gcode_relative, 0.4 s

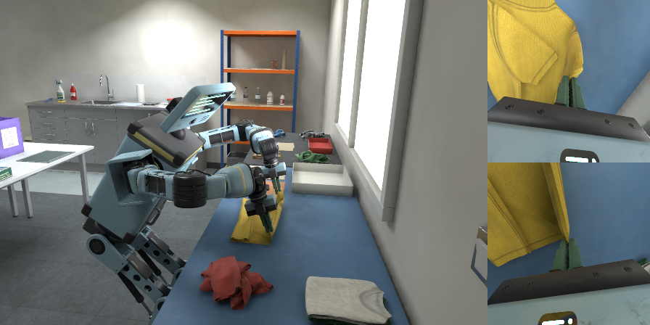R 552 -196 64, 34 -1 -94, 94 -2 34, 4. L 566 110 103, 26 0 -96, 96 0 26, 4. Base. Camera 631 -1428 662, -14 95 -27, 99 15 2

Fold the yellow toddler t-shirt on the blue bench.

T1 G91 G1 X-6.7 Y-0.8 Z-1.8 A-0.3 B-3.3 C0.0 S5.8
T2 G91 G1 X-16.8 Y-0.6 Z-3.9 A0.2 B-2.4 C0.0 S5.4
